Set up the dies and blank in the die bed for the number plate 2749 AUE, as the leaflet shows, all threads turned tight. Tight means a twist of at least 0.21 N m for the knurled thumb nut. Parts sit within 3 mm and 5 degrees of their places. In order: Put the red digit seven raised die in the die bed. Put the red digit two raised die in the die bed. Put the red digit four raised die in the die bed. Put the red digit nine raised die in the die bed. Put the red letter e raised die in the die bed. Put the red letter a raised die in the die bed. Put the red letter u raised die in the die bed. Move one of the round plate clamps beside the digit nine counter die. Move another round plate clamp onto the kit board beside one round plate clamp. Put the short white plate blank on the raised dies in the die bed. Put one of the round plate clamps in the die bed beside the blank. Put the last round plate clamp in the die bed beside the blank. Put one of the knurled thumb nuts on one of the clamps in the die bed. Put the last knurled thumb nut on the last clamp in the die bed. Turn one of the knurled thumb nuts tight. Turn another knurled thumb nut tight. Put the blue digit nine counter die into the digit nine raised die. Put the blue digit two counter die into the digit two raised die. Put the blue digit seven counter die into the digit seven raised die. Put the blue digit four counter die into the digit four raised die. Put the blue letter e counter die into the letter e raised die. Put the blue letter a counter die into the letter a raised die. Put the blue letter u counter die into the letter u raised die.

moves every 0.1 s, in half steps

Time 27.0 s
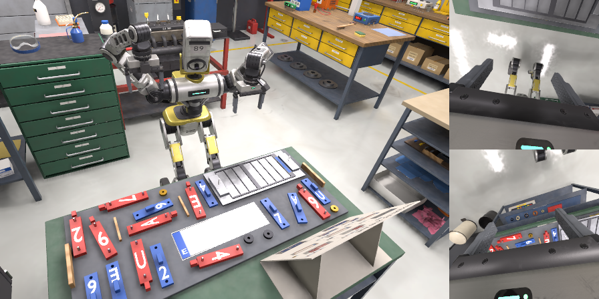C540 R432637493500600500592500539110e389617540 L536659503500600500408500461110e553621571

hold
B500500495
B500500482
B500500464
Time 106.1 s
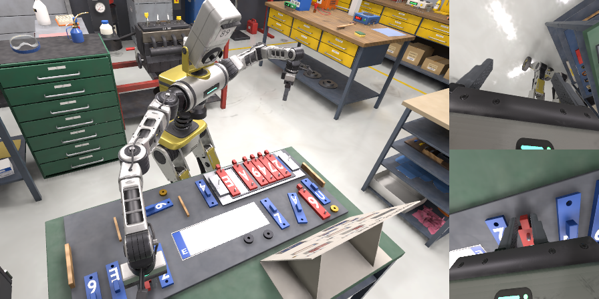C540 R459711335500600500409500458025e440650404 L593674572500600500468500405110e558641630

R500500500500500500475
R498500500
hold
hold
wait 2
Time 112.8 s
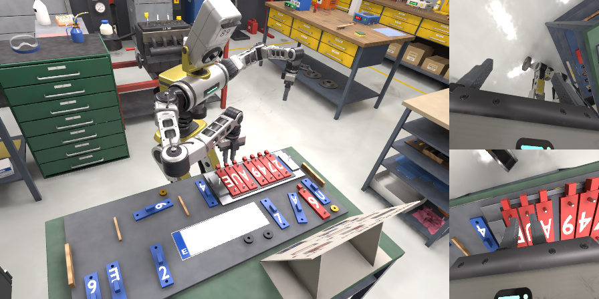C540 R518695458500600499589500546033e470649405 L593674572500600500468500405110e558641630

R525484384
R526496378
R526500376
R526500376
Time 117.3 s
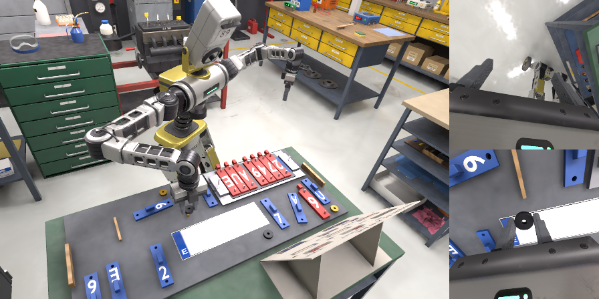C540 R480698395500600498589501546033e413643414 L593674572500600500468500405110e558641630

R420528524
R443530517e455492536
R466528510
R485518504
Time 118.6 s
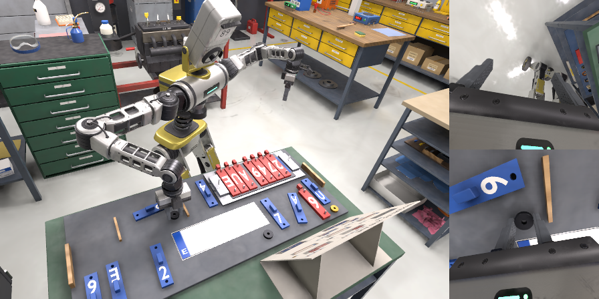C540 R469712398500600498589501546033e403641422 L593674572500600500468500405110e558641630

R500514500
R500504500
hold
hold
hold
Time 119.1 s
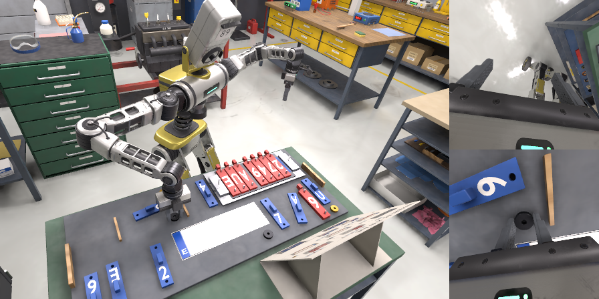C540 R469714398500600498589501546033e403641422 L593674572500600500468500405110e558641630

R500500500500500500512
hold
hold
hold
R500496500
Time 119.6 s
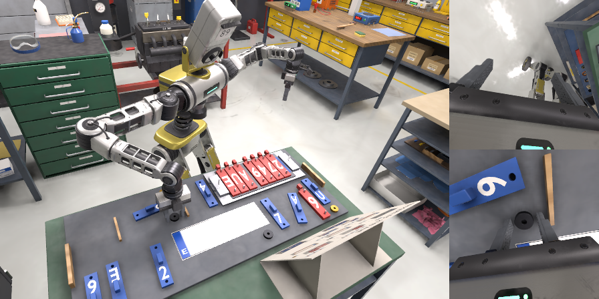C540 R469714398500600498589501546045e403641422 L593674572500600500468500405110e558641630

R504476499
R508450497
R523424495
R543412494500500500503
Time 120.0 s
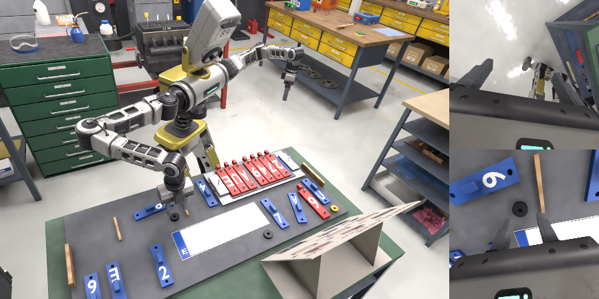C540 R473701398500600498589501546046e404641422 L593674572500600500468500405110e558641630

R576430488
R605458482
R620482479
R624494480502500500500
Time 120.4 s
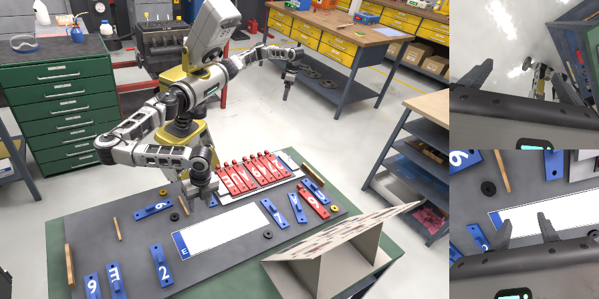C540 R495693394500600498589501546048e422645410 L593674572500600500468500405110e558641630

R624500480e621514457
R624502478e623506470
R622500478
R622502480500498500500
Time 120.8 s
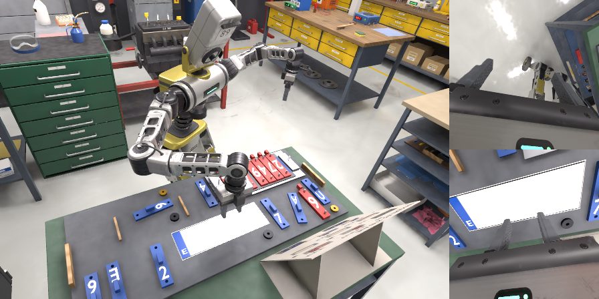C540 R522693390500600500589500546048e448647403 L593674572500600500468500405110e558641630

R622506478
R620512477500500500500
R608526480
R589538483
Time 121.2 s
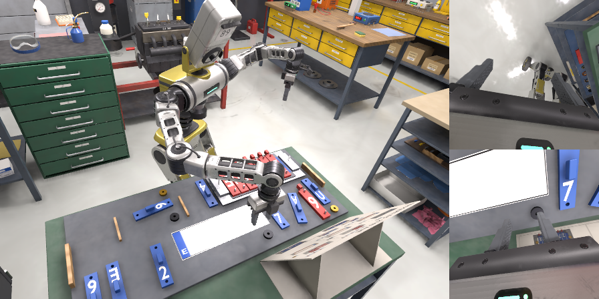C540 R546697386499600501589501546048e476648406 L594674572500600500468500405110e558641630

R560542488
R536536491
R515522494
R504508497
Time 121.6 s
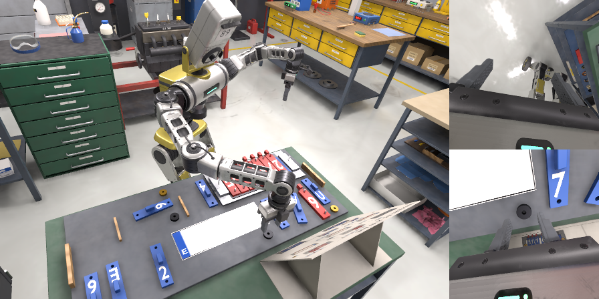C540 R553703384499600500589501546048e487650411 L593674572500600500468500405110e558641630

hold
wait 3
R500498498
hold
hold
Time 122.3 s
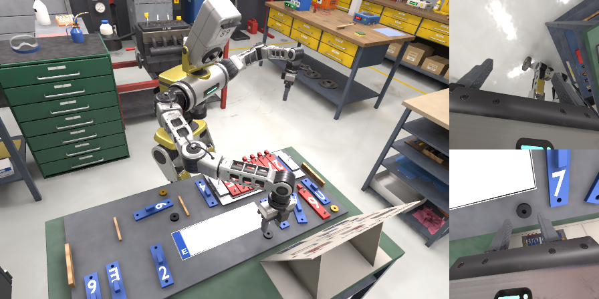C540 R553702384499600500589501546048e487650411 L593674572500600500468500405110e558641630

hold
R498514500
R498528500
R498538500
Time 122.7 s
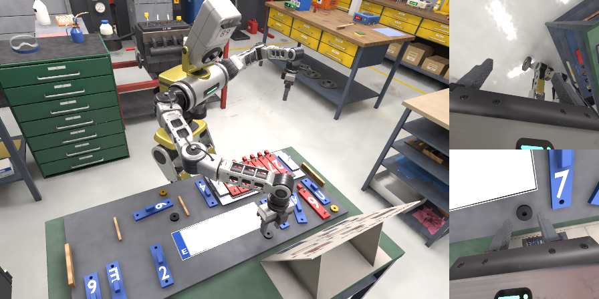C540 R553706384499600500589501546048e486651411 L593674572500600500468500405110e558641630

R500540500500500498500
R500538502
R500530502
R500518500
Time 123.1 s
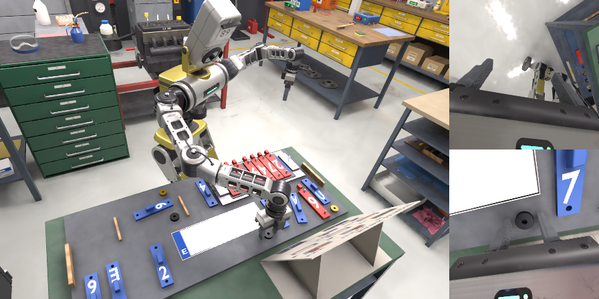C540 R553714384500600500589500546048e486655411 L593674572500600500468500405110e558641630

hold
hold
R500500500500500500460
R500500500500500500460
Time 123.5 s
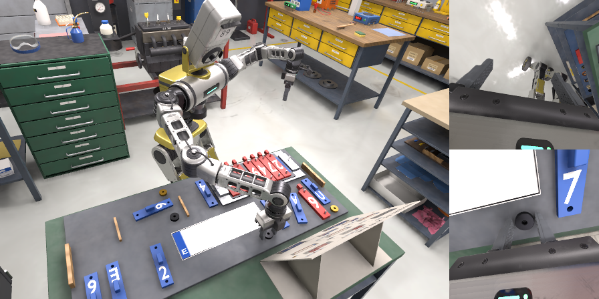C540 R553714384500600500589500546033e486655411 L593674572500600500468500405110e558641630

R500500500500500500460
hold
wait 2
R498472500
R490444501
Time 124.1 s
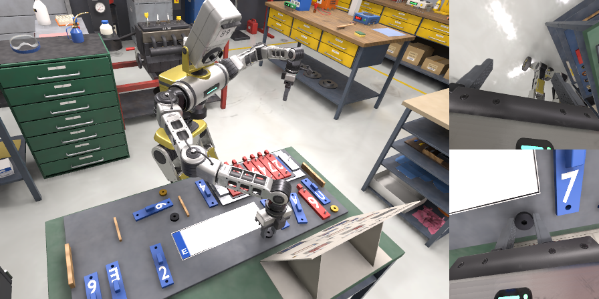C540 R553710384500600500589500546033e486654411 L594674572500600500468500405110e558641630

R461424503
R431424503
R399446503
R376476506
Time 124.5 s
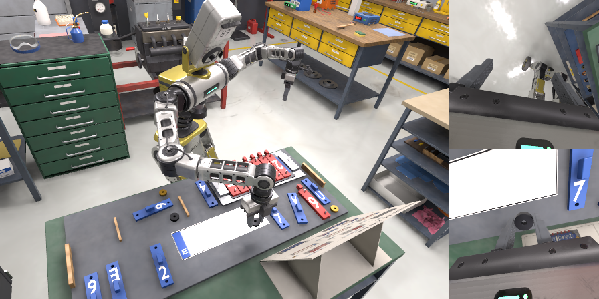C540 R536697385501600499589500546033e470649405 L593674572500600500468500405110e558641630

R366494509
R366500509
R366500509
R366500507
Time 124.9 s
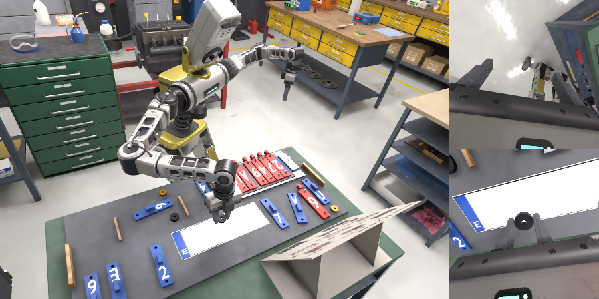C540 R507697386501600500589500546033e440648404 L593674572500600500468500405110e558641630

R364502506
R366502509
R366502509
R368506507e395478565
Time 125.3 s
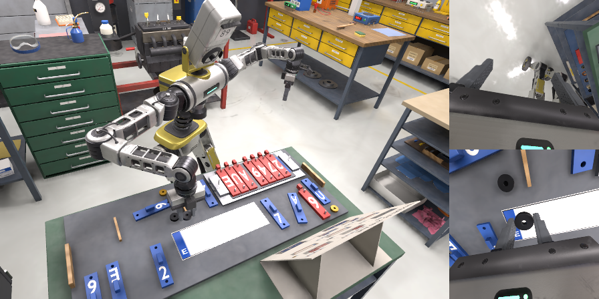C540 R478697388501600500589500546033e414643414 L593674572500600500468500405110e558641630

R380516507
R398528507
R427534505
R455530502
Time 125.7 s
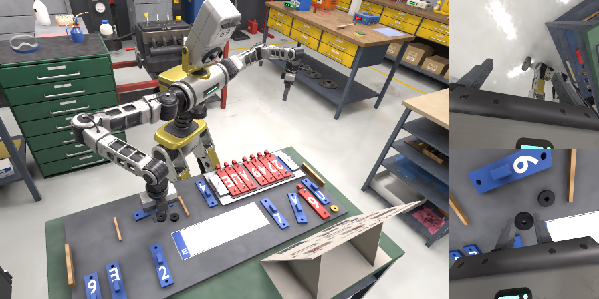C540 R459703389501600500589499546033e399639427 L593674572500600500468500405110e558641630

R480518501
R494506501
hold
hold
R500510500
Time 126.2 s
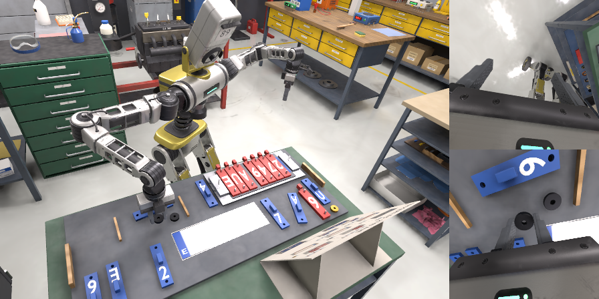C540 R457705389500600500589500546033e397639428 L593674572500600500468500405110e558641630

R500522498
R500530498498500498500
R500530500
R500528500
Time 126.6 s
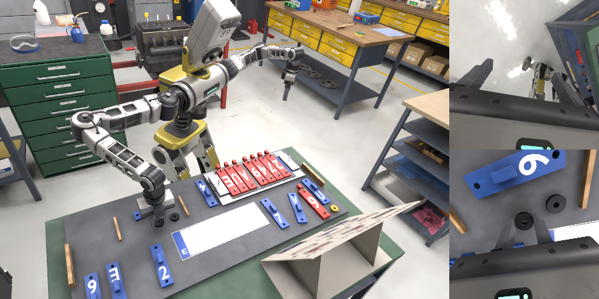C540 R457710389501600499589499546033e398639428 L593674572500600500468500405110e558641630

R502524500498500500500
R500514500
R500504500
hold
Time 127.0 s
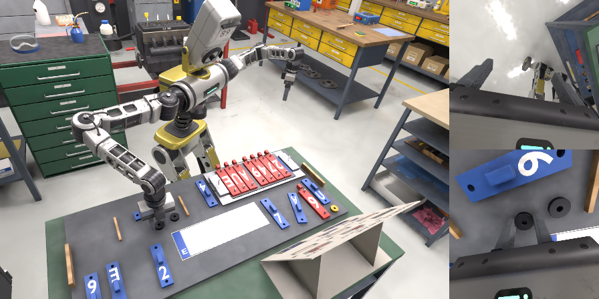C540 R457714389501600499589500546033e398639427 L593674572500600500468500405110e558641630

hold
R500500500500500500512
hold
hold
hold
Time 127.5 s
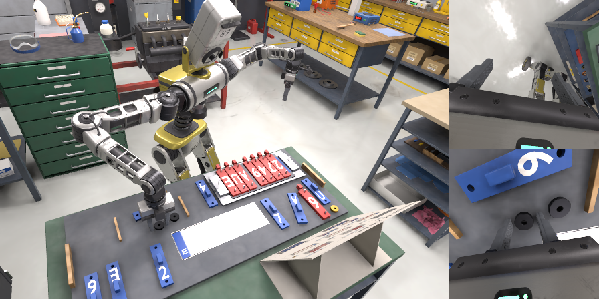C540 R457714389501600499589500546045e398639427 L593674572500600500468500405110e558641630

R502486500
R504462501
R514440504500510500500e496508503
R529428510500532500500
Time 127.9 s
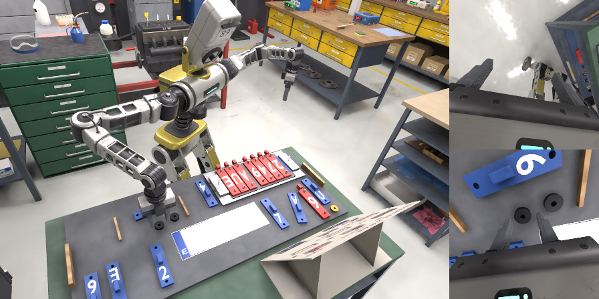C540 R459706389501600498590500544045e398639428 L593674572500600500468500405110e558641630

R545438514500556500540
R552464519502580500540
R552482517502594500540
R548492516502598500522
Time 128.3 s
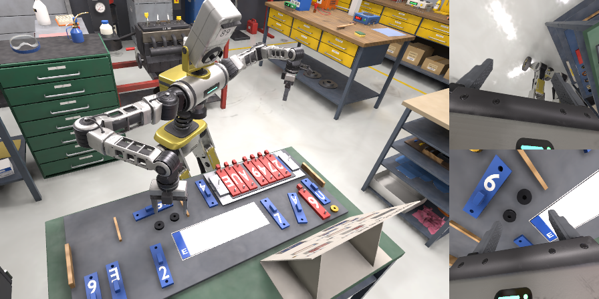C540 R469697393500600498600499490087e403640423 L593674572500600500468500405110e558641630

R546496516502600500500
R544498516500600500500
R543500514500598500500
R543500514500598500500
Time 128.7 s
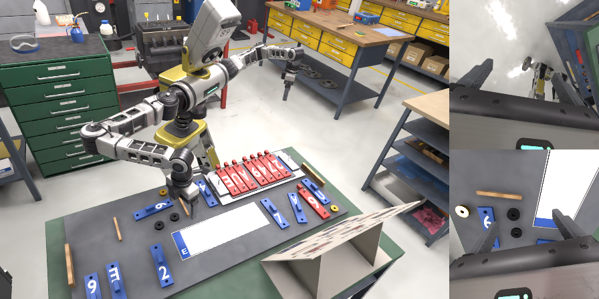C540 R479696396499600499567500426100e410642417 L593674572500600500468500405110e558641630

R543500514500600500500
R540500515500600498500
R541502513500598498500
R545502514500598500500
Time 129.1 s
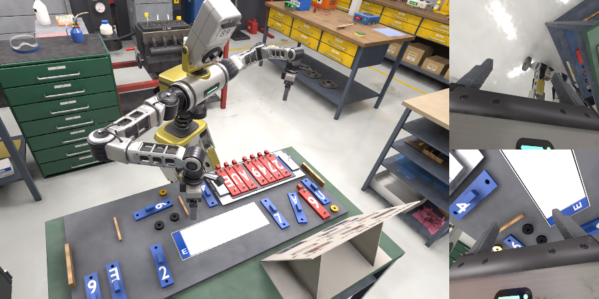C540 R488697399499600500500500400100e417644412 L593674572500600500468500405110e558641630

R547504514500598500500
R548506516500598498500
R546510516500592498500
R543514514500578500500e539506483
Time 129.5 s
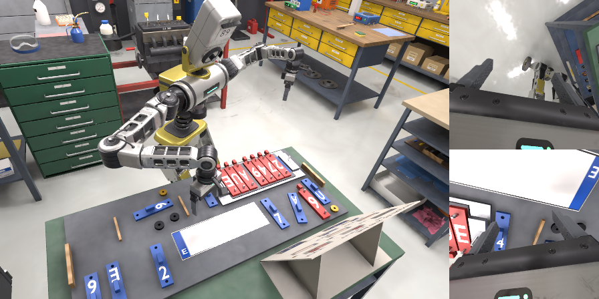C540 R498698403500600501434501425100e426647408 L593674572500600500468500405110e558641630

R537518511500560500500
R529518510498546500500
R517516508500530500500
R506508503
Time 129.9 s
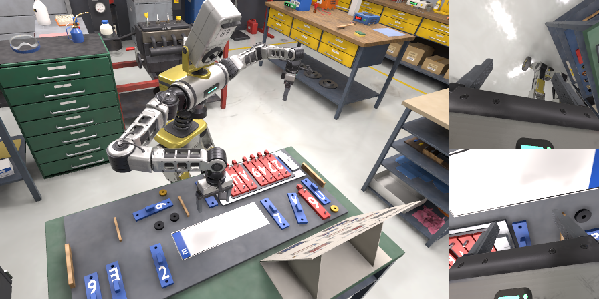C540 R504702405500600500412500453100e432648406 L593674572500600500468500405110e558641630

hold
hold
hold
R500512500
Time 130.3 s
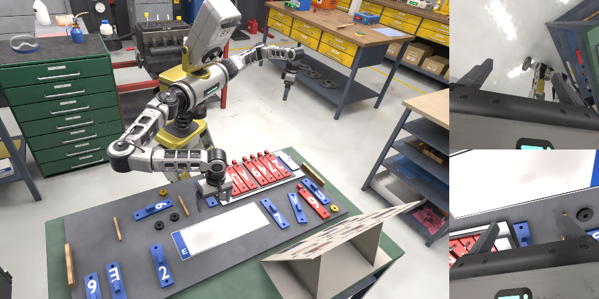C540 R504702405500600500411500454100e432648406 L593674572500600500468500405110e558641630

R500524500
R502534498
R502536498
R500534500498500500500
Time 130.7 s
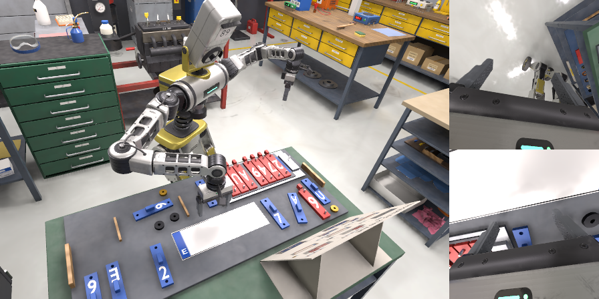C540 R504709405500600501412500453100e432649406 L593674572500600500468500405110e558641630

R500530500
R500524500
R503518496
R506510489
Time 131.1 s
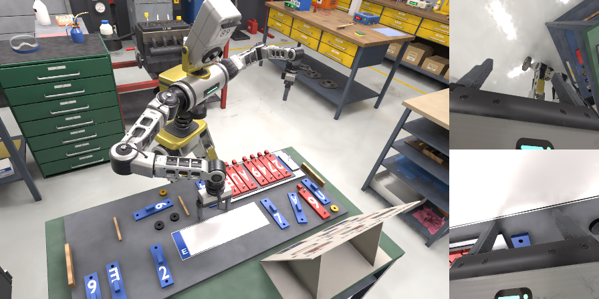C540 R505714404500600500411500454100e433651406 L593674572500600500468500405110e558641630

R511504477
R517502466
R519502462
R522502458
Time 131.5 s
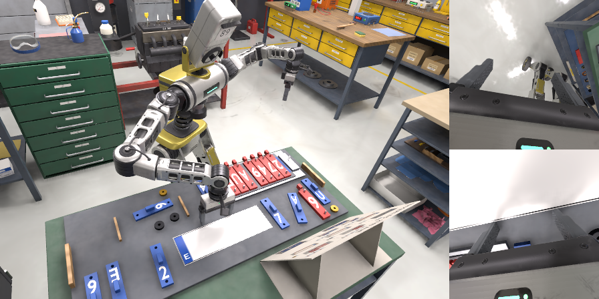C540 R507714399500600500412500453100e436652405 L593674572500600500468500405110e558641630

R524504455
R524502457
R522502456e531498494
R522502456
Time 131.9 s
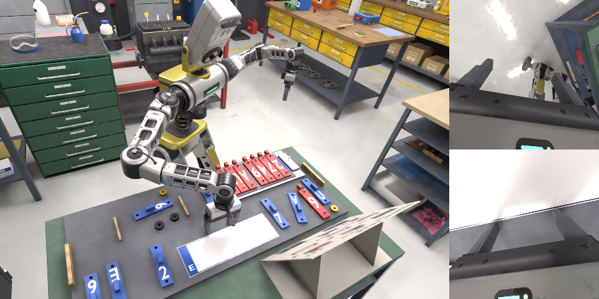C540 R512714389500600500411500453100e442652404 L593674572500600500468500405110e558641630

R521502460
R517502466
R514502472
R508502483
